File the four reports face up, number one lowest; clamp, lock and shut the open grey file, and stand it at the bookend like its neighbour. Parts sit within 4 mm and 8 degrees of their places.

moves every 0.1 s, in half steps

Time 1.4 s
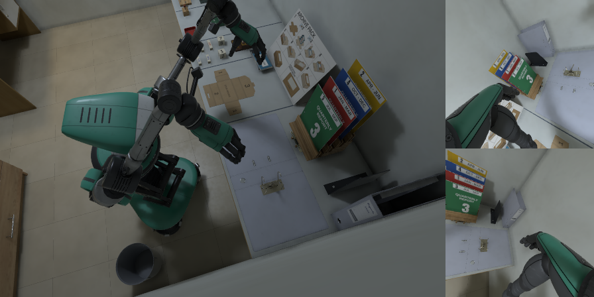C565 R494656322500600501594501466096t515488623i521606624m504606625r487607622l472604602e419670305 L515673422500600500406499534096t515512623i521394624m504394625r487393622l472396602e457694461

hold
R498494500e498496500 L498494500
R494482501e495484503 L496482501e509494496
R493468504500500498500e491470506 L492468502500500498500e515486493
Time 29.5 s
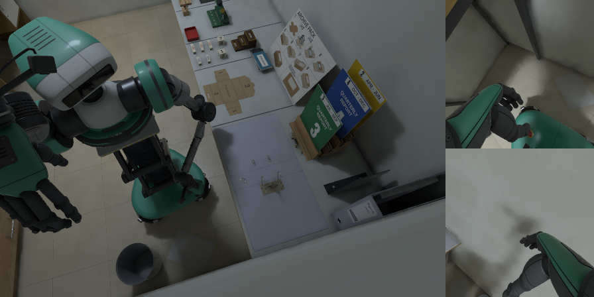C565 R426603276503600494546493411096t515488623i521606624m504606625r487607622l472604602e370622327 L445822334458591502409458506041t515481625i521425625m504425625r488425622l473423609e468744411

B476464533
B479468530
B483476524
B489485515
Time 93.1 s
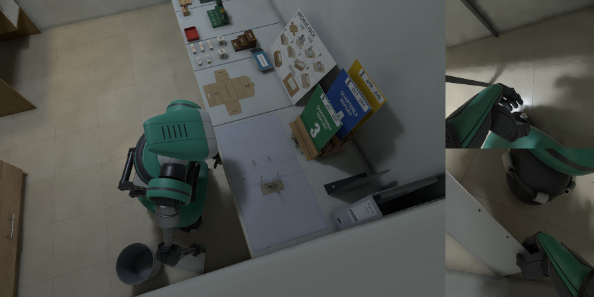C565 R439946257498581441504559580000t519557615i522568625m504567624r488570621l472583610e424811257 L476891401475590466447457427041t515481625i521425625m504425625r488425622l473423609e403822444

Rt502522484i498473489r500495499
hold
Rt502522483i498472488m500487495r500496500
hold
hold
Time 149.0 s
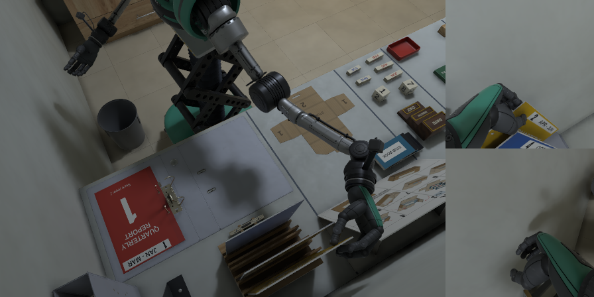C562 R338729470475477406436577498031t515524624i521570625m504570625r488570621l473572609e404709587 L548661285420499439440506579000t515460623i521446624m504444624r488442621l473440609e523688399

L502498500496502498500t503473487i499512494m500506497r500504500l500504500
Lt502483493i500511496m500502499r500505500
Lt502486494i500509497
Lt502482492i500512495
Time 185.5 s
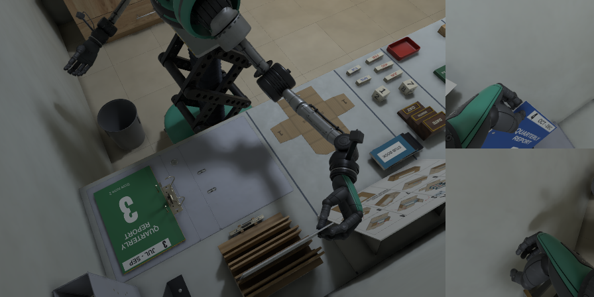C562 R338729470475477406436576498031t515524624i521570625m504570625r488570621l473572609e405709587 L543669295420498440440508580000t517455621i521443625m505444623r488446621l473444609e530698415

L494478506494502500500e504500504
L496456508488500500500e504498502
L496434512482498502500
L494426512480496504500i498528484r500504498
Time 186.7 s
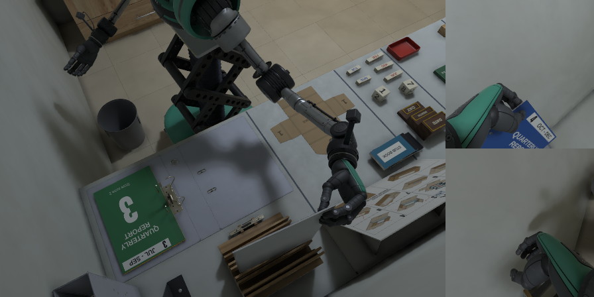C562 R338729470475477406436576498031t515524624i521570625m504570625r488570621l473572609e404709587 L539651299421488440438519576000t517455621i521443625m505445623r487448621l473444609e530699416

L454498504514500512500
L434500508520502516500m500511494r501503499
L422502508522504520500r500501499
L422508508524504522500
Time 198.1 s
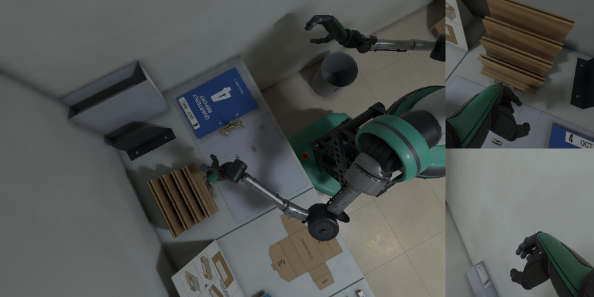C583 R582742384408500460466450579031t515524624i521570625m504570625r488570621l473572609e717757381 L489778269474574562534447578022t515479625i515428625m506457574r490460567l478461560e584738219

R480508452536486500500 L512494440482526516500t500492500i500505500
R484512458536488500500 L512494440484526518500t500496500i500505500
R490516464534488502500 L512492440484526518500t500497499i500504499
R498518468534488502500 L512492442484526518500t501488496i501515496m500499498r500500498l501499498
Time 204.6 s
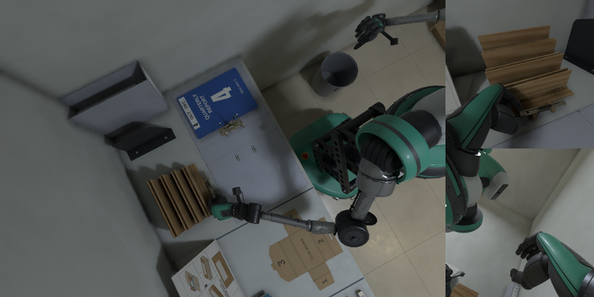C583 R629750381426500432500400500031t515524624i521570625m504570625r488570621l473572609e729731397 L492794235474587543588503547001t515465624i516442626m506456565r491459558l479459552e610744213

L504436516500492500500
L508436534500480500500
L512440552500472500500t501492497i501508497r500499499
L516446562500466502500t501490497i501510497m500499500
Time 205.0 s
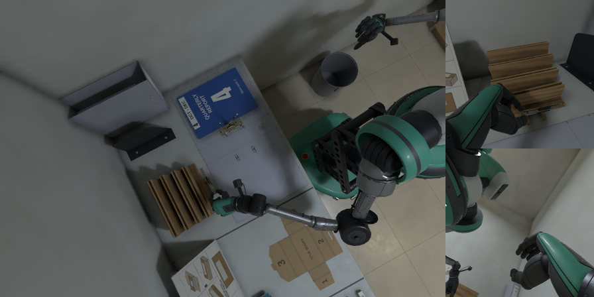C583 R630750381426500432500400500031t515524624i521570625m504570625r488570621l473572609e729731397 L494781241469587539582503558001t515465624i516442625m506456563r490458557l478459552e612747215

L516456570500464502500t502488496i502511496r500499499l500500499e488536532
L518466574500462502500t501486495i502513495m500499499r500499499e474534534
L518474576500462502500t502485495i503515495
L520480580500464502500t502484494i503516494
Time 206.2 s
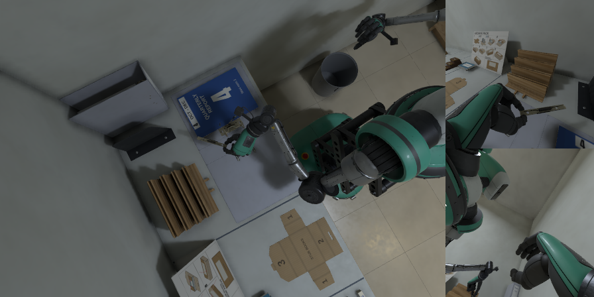C583 R629750381426500432500400500031t515524624i521570625m504570625r488570621l473572609e729731397 L505768286445584506518505598001t515464624i517442626m506454563r490457556l478459551e587764251

L520476582500468502500t501493498i500508497e543546712
L522474590500464502500t502491497i501509497e537510704
L522476588500464502500t502488496i502511496e529480676
L520484584500464504500t501487496i502513496e525462650
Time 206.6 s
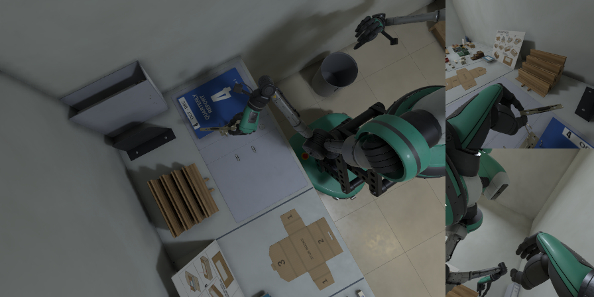C583 R630750381426500432500400500031t515524624i521570625m504570625r488570621l473572609e729731397 L509763303445583492493504600001t516465624i516442625m506454563r490457556l478459551e594768293

L518492580500462504500t501488496i502512496e523450630
L518502576500462504500t501493498i501507498e519442614
L518512574500464504500e517436598
L518526572500464502500m500501501e512434584
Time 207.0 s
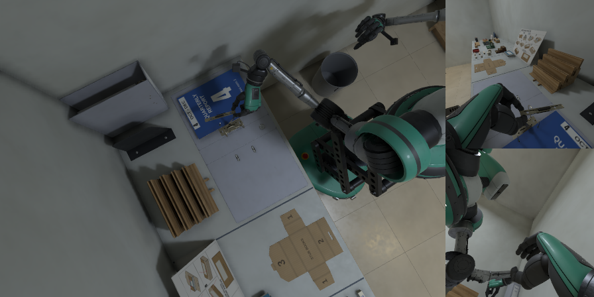C583 R629750381426500432500400500031t515524624i521570625m504570625r488570621l473572609e729731397 L513764319448582477465504594002t516465624i516442626m506455562r490457556l478459551e599756318

L516538566502466502500e502436568
L514550538502478502500
L508558504t500491498i501509497e500508492
R500498498 L504554486t500492498i501508497e500526476
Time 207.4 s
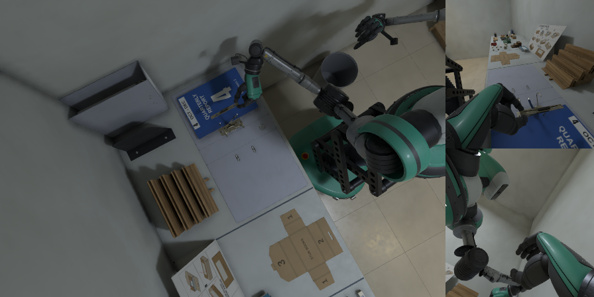C583 R629750381426500432500400500031t515524624i521570625m504570625r488570621l473572609e729731397 L516774328451581468450503587001t516465624i516442626m507456563r490457556l478459551e599749325

L502540484t500493498i501507498e498522478
L502522492e498514486
L502508498e498506496
Lt501493498
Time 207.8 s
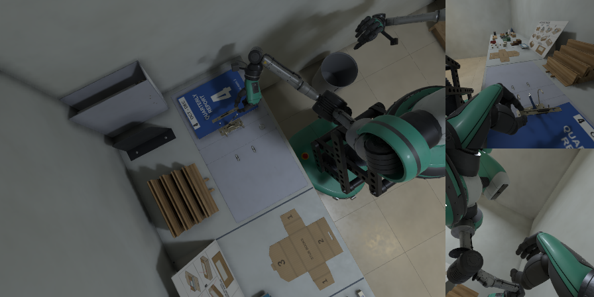C583 R629750381426500432500400500031t515524624i521570625m504570625r488570621l473572609e729731397 L517780326451581469450503587001t515465624i516441626m507455563r490457556l478459551e599753322

Li501508497r500500501l501500501
hold
hold
L504500498496498504500
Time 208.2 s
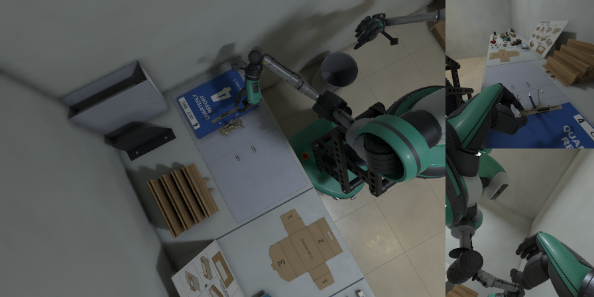C583 R629749381426500432500400500031t515524624i521570625m504570625r488570621l473572609e729731397 L517780326451582469450503587001t516465624i516442625m507455563r490457557l478459552e599753322

L506500496494498508500
L508502492494498508500
L510504488496498508500
L512506486496498506500
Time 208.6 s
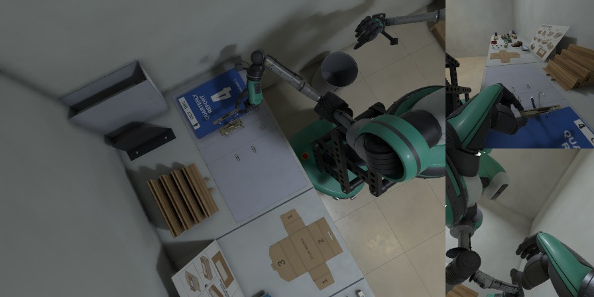C583 R629750381426500432500400500031t515524624i521570625m504570625r488570621l473572609e729731397 L518780324447577465449504586001t516465624i516442625m507455563r490457557l479459552e601755321

L510506488498498504500
L506504492498498502500
hold
hold
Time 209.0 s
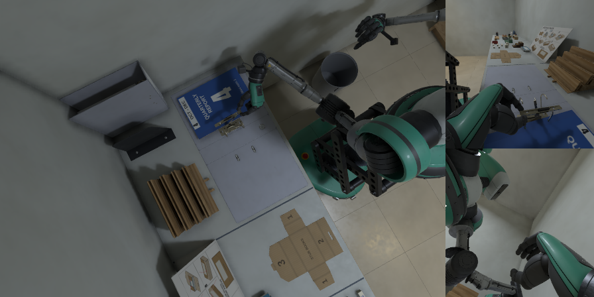C583 R629749381426500432500400500031t515524624i521570625m504570625r488570621l473572609e729731397 L520781322446576463448504585001t516465624i516442625m507455563r490457557l479459552e603756320

hold
L500502500500502500500e496508490
L500506500500504502500e496512484
L500510498e498510486
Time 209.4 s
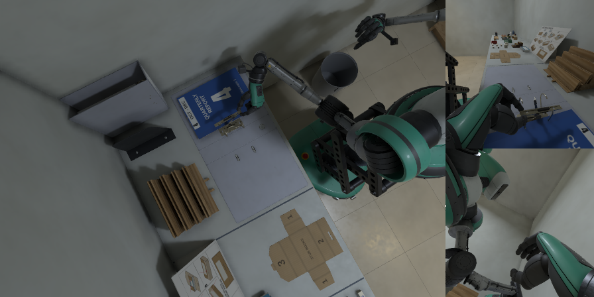C583 R629750381426500432500400500031t515524624i521570625m504570625r488570621l473572609e729731397 L520782322445575464449504586001t516465624i516442625m507455563r490457557l479459552e603757318

L500510500500502500500e500506492
L500510500
L500508500
L500508500502502500500
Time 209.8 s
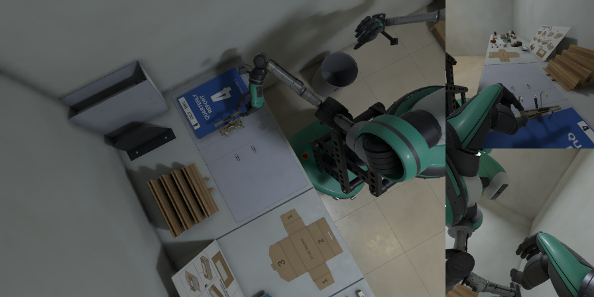C583 R629750381426500432500400500031t515524624i521570625m504570625r488570621l473572609e729731397 L520783322445575464450504586001t516465624i516442625m507455563r490457557l479459552e602758317

L502508500
L502506498500502498500
L500504498500502498500e496504492
Le494504492
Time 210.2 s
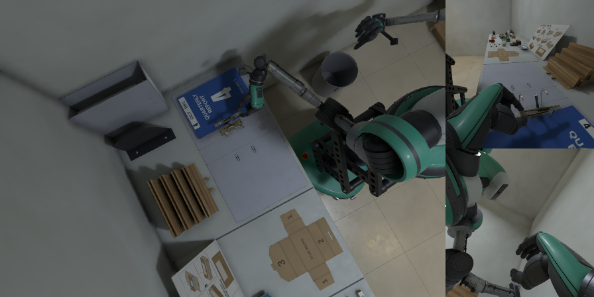C583 R630749381426500432500400500031t515524624i521570625m504570625r488570621l473572609e729731397 L520785322445576466451504587001t516465624i516442625m507455563r490457557l479459552e603759316

hold
hold
L500500500
L500502500500502502500
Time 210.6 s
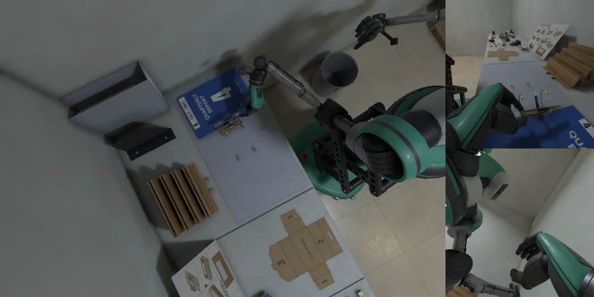C583 R629750381426500432500400500031t515524624i521570625m504570625r488570621l473572609e729731397 L520785322445576466451504587001t516465624i516442625m507455563r490457557l479459552e602759315

L502506500500504502500e500508490
L502508500498504502500e500510486
L500508502498502504500e498506490
L500508504498498506500e496502496
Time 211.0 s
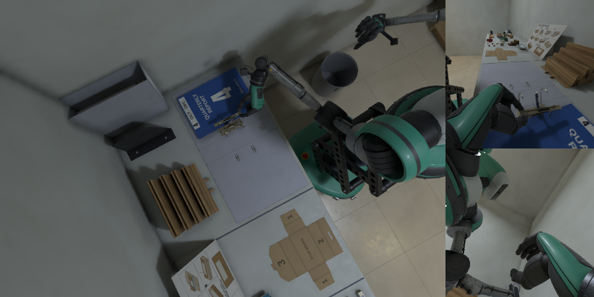C583 R629750381426500432500400500031t515524624i521570625m504570625r488570621l473572609e729731397 L520787322443575466453504588001t516465624i516442625m507455563r490457557l479459552e602761313

L500510504498496506500e494500498
L500512504496496506500
L498512504498498506500
L500508504498498504500
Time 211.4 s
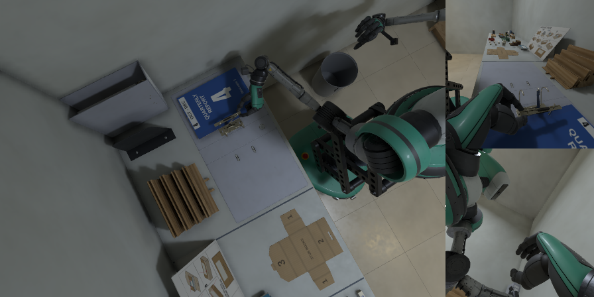C583 R629750381426500432500400500031t515524624i521570625m504570625r488570621l473572609e729731397 L519789323440571463451503587001t516465624i516442625m507455563r490457557l479459552e601760313

L500504502
hold
hold
hold
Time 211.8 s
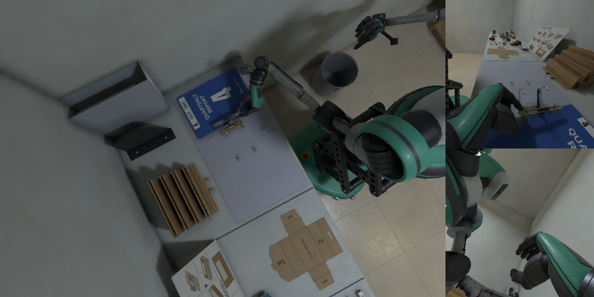C583 R629749381426500432500400500031t515524624i521570625m504570625r488570621l473572609e729731397 L519790324440571463450503587001t516465624i516442625m507455563r490457557l479459552e601760313

L500506500500500502500
L500512500e494504492
L500520500498500504500e492506488
L500524500498498506500e492504490
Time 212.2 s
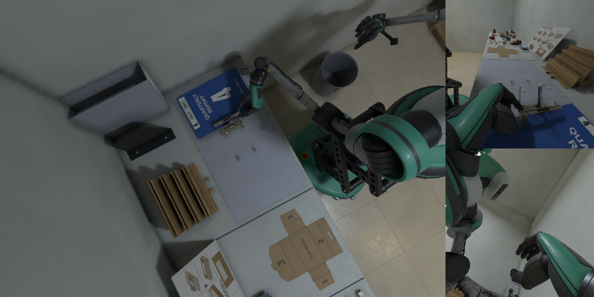C583 R629750381426500432500400500031t515524624i521570625m504570625r488570621l473572609e729731397 L519792324439569462450503587001t516465624i516442625m507455563r490457557l479459552e600761312

L500524500498500504500e492504492
L500520500e492502492
L500516498e492502492
L500510498t500494498i501505498e494502494
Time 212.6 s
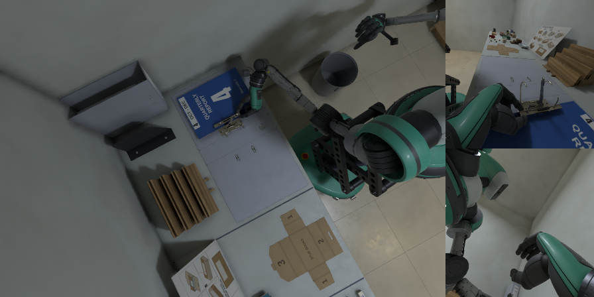C583 R629749381426500432500400500031t515524624i521570625m504570625r488570621l473572609e729731397 L519796324437568461450503586001t516465624i516442625m507455563r490457557l479459552e598761310

L502504500500500500500t500498500i500502500e496502496
L500502500t500501500i500499500
Lt499502500i500499500
Lt499503500i500499500
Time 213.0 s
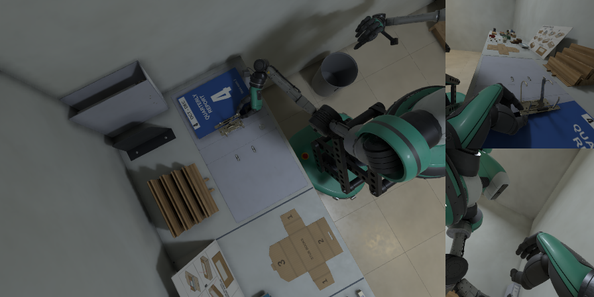C583 R630749381426500432500400500031t515524624i521570625m504570625r488570621l473572609e729731397 L519797324437568461450503586003t517465624i516440626m507455563r490457557l479459552e598761310

Lt499504500i500498500
Lt499508500i500495499m500500502r500501501l500501501
L500500500t498509500i499495499m500501505r500502503l500502503
Lt497509501i499496500m500501504r500501503l501503503
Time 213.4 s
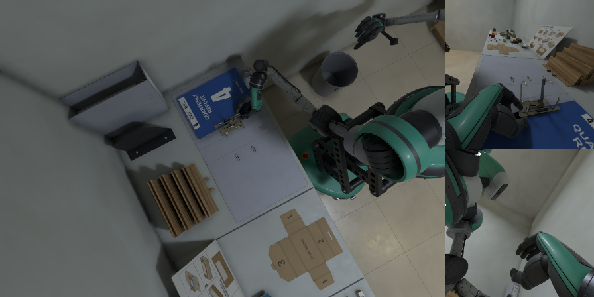C583 R629749381426500432500400500031t515524624i521570625m504570625r488570621l473572609e729731397 L519797324437568461450503586009t517470624i516436625m507456565r490458558l478460553e598761310

Lt497507501m500502505r500503504l501501505
Lm500502504r500501505
L504492502m500501504e508498508
L506478504t497503500r500499503l500500502e516496514
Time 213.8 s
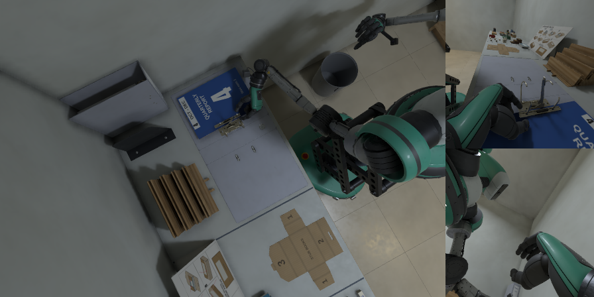C583 R629749381426500432500400500031t515524624i521570625m504570625r488570621l473572609e729731397 L520796324437568461450503586015t515475625i515433626m507458571r490460564l479461558e599761310

L506456506t499500500m500499502r500500502l500500502e522494520
L504438504t500497500r500500502e520490524
L496432506506500494500t501497500e510482528
L482436510514502486500t501497500m499499502e496472534
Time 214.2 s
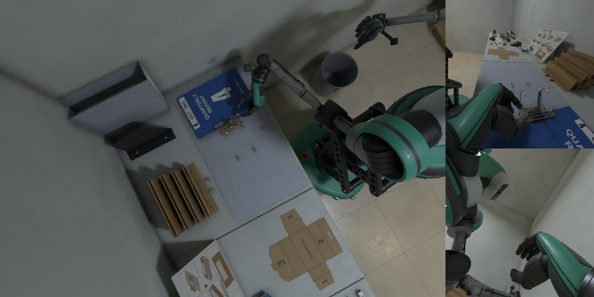C583 R629749381426500432500400500031t515524624i521570625m504570625r488570621l473572609e729731397 L520787325438568462450503587014t514475625i515433626m507458572r490460566l479461559e602759315

L470450514520504478500e480466536
L464464518522504474500e466460536
L462472518522504474500e460454532
L462474518524504474500e456450530
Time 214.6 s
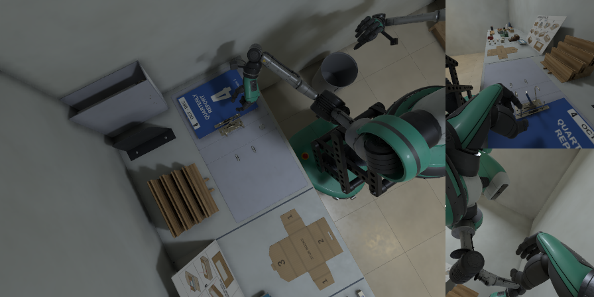C583 R629750381426500432500400500031t515524624i521570625m504570625r488570621l473572609e729731397 L513777329452584476452497588013t515473625i515433626m506457574r490460566l479461560e596751323

L462476516524504472500e454444528
L462476516524504472500e450440524
L462476518526504474500e448436518
L462478516524504474500e446434510
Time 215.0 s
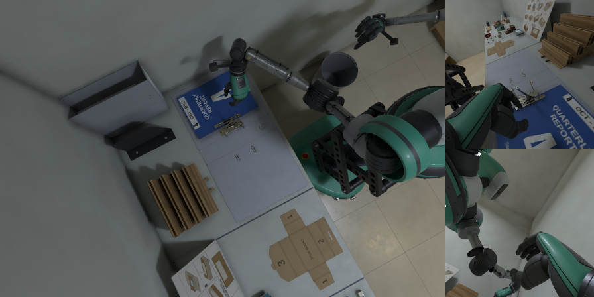C583 R629749381426500432500400500031t515524624i521570625m504570625r488570621l473572609e729731397 L506773334470595494453490588013t515473625i515433626m506457574r490460566l479461560e585738328

L470482512520504478500e452442504
L478486508514502486500e466458500
L488490504508502494500
hold
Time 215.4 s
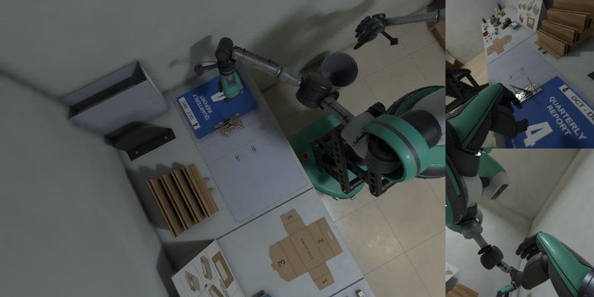C583 R629750381426500432500400500031t515524624i521570625m504570625r488570621l473572609e729731397 L501770336481598506453486587013t515473625i515433626m506457574r490460566l479461560e578728328

hold
L502500500500500500500
hold
L500500500
Lt505498500i500497500m500500501
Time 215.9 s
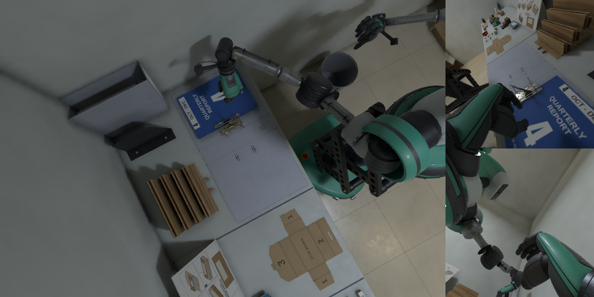C583 R629749381426500432500400500031t515524624i521570625m504570625r488570621l473572609e729731397 L502770336481598506454486587013t515473625i515433626m506457574r490460566l479461560e578729328

Lt528486497i499478500m500499514r500501505l500500501
Lt547467485i501451492m498470546r498491535l499500516
Lt547450468i505437479m497418545r494448554l492479540
Lt522442457i510449476m498399517r492404532l483436537
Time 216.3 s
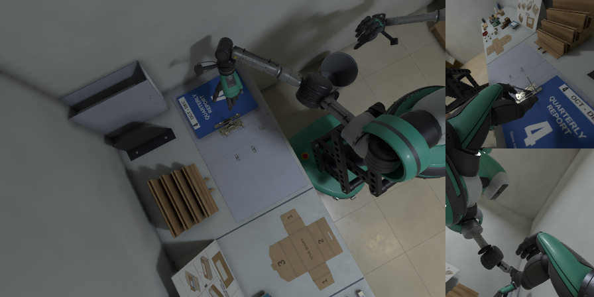C583 R629749381426500432500400500031t515524624i521570625m504570625r488570621l473572609e729731397 L502770336481598506454486587027t567436605i517378615m503408627r487437615l477454589e578729328

Lt496451460i509469479m501421487r494404498l481422513
Lt486470477i507487489r498441477l486437487
Lt490487490i504497497m501492494l496476487
Lt495502505i503507507m500525514r500505504l499493494
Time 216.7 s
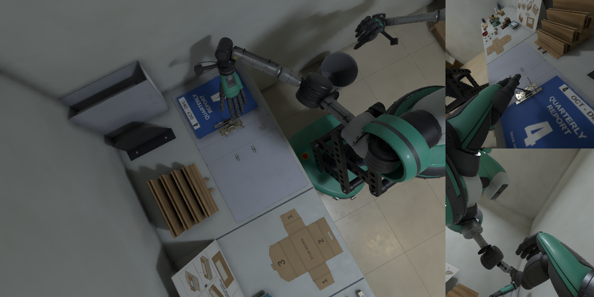C583 R629749381426500432500400500031t515524624i521570625m504570625r488570621l473572609e729731397 L502770336481598506454486587026t558396574i526359600m504353608r483357599l459382590e578729328

Lt494512514i503517514m500580512r503553522l503520512
Lt486519518i503521516m501603473r506597499l512564508
Lt479521516i502523514m501578445r507593457l518580477
Lt482513507m501532448r508554441l514559454
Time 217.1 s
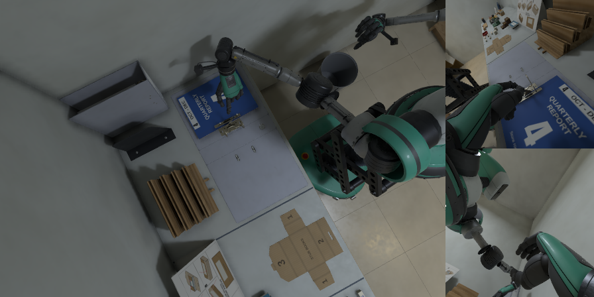C583 R629750381426500432500400500031t515524624i521570625m504570625r488570621l473572609e729731397 L502770336481598506454486587000t540416594i529383618m505460581r491460587l472456587e578729328

Lt489507503
Lt496503500i499504502m500500493l503501483
Lt499502501m500499495r500499494l501499495
L500508498t500502500l500499497
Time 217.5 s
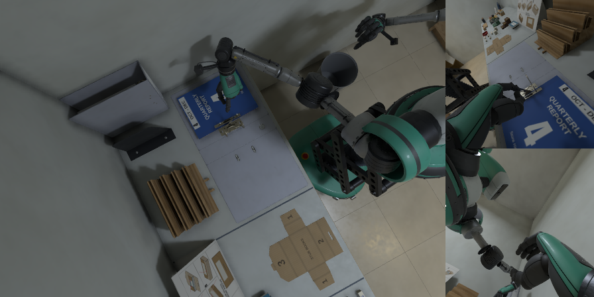C583 R629749381426500432500400500031t515524624i521570625m504570625r488570621l473572609e729731397 L502770336481598506454486587000t533421595i529390621m505460566r490463561l478463557e578729328

L502522498r500499497
L502540496m500500499
L500556494
L500564494
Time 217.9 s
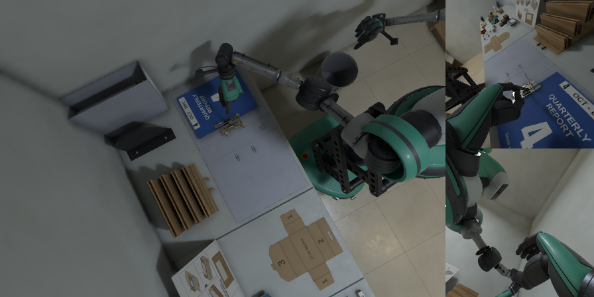C583 R629750381426500432500400500031t515524624i521570625m504570625r488570621l473572609e729731397 L502780335481598506454486587000t533422595i529390621m505460564r490462559l478463555e578731327

L502562492
L504556494
L504552494
L502542496
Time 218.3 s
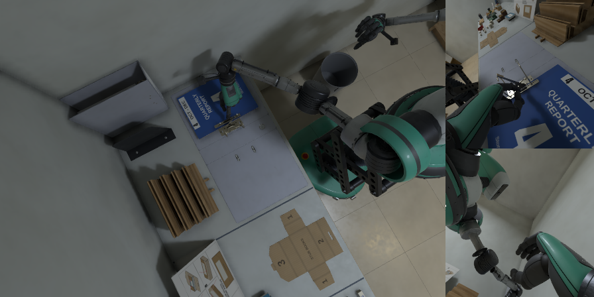C583 R629749381426500432500400500031t515524624i521570625m504570625r488570621l473572609e729731397 L502792334481598506454486587000t533422595i529390621m505460564r490462559l478463555e578736324

L502528496
L500518498
L500514500
L500518500
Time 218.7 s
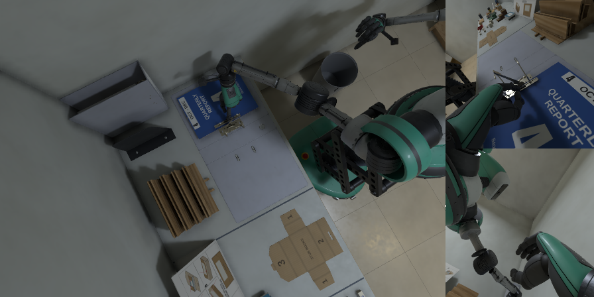C583 R630749381426500432500400500031t515524624i521570625m504570625r488570621l473572609e729731397 L503795334481598504454487588000t533422595i529389621m505460564r490462559l478463555e578736323

L500524498
L498526498i499501501
L498528498
hold
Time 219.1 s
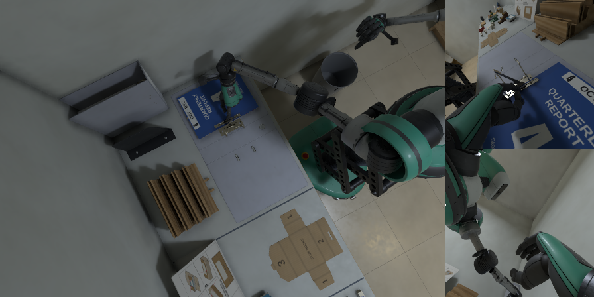C583 R630750381426500432500400500031t515524624i521570625m504570625r488570621l473572609e729731397 L503795334481598502454489588000t533422595i530390621m505460564r490462559l478463555e576735323

hold
L498526496
Li498500500
hold
L498516496
L498500494i498500500
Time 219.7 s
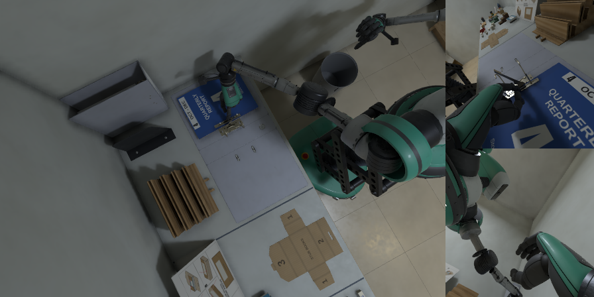C583 R630750381426500432500400500031t515524624i521570625m504570625r488570621l473572609e729731397 L503795334481598501453490588000t533422595i530391622m505460564r490462559l478463555e576736323

L496472492
L498438492i499499499
L500414492i500499499
L502412490i501499500e502492506
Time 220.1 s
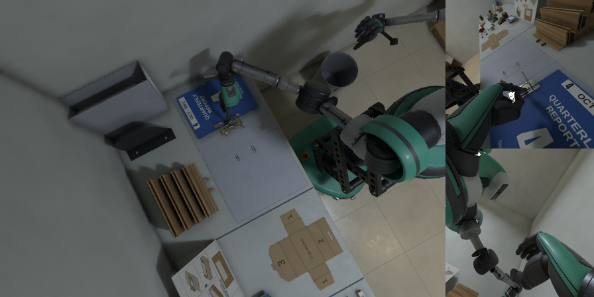C583 R629749380426500432500400500031t515524624i521570625m504570625r488570621l473572609e729731397 L502784332481598505453486587000t533422595i528391621m505460564r490462559l478463555e579736325

L510434490e508498508
L524470490i501500500e528506514
L540500498e542514518
L546512512e544516516
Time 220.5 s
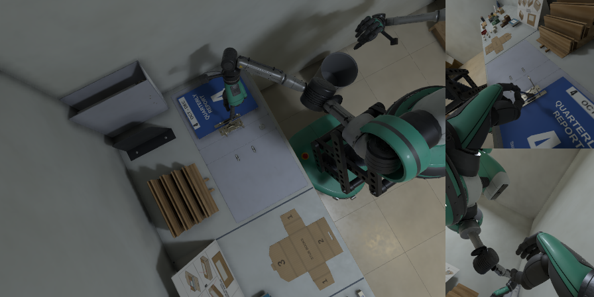C583 R629749381426500432500400500031t515524624i521570625m504570625r488570621l473572609e729731397 L507776331481598506454485587000t533422595i529390621m505460564r490462559l478463555e585737328

L546522520
L542530522
L536534520i499500500e528522500
L530536516e522524494
